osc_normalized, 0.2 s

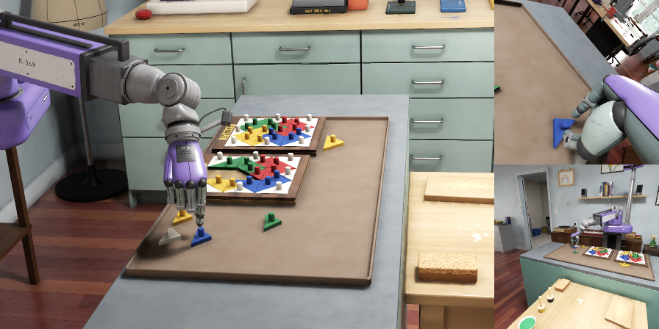R 527 -405 54, 0 1 -100, 9 -100 -1, 7, tips 15 29 122, 15 66 123, 7 36 87, -8 31 78, -18 33 70. Base. Camera 630 -1772 688, -1 93 -37, 100 -2 -6

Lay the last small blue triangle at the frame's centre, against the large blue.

[-0.002, -0.010, -0.011, -0.007, -0.005, 0.014, 0.85, 0.000, 0.000, 0.000, 0.000, 0.000, 0.000, 0.000, 0.000, 0.000, 0.000, 0.000, 0.000, 0.000, 0.000, 0.000, 0.000, 0.000, 0.000]
